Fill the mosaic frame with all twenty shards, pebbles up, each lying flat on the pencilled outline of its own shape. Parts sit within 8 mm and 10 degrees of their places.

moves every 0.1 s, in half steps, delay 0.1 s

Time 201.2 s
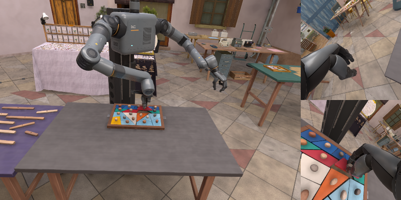C529 R500652498500600500504500600009t517533624i525559625m506558625r487542557e431560449 L637631539500600500415500553027t517475623i525432625m506431625r487460567e574560630

hold
hold
R499504496
R497510494500502500500
R497514496
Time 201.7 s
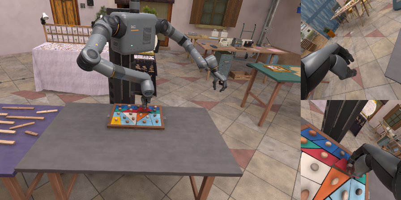C529 R500654497500600500504500600009t517533624i525559625m506558625r487542557e431560449 L637631539500600500415500553027t517475623i525432625m506431625r487460567e574560630

R498512500
R500510502
R500512500
R500512500
R500512500
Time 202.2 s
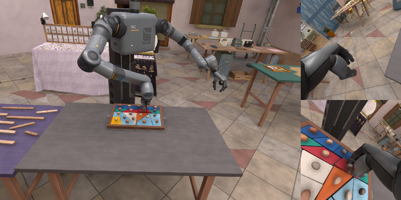C529 R500657497500600500504500600009t517533624i525559625m506558625r487542557e431562450 L637631539500600500415500553027t517475623i525432625m506431625r487460567e574560630

R500510502
R498506502
R498502500
hold
hold
R500502500t501508498i500496499m500496499
